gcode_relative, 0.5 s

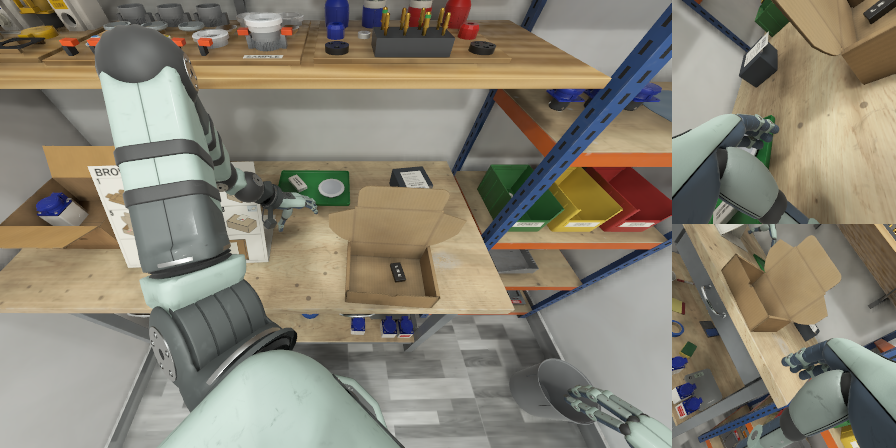R 357 -270 1059, 12 19 -97, 44 87 22, 81, tips 12 -9 104, 17 85 106, 3 88 105, -11 89 102. L 372 428 1002, 1 -2 -100, -97 23 -1, 81, tips 13 19 99, 18 -98 99, 3 -98 100, -11 -99 97. Base. Head 41 52. Camera 110 50 1551, 47 41 -78, 66 -75 0

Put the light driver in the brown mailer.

T1 G91 G1 X0.1 Y-0.3 Z-0.1 A0.0 B0.0 C0.0 S80.4
T2 G91 G1 X69.3 Y55.2 Z-14.7 A0.0 B0.5 C32.1 S80.6
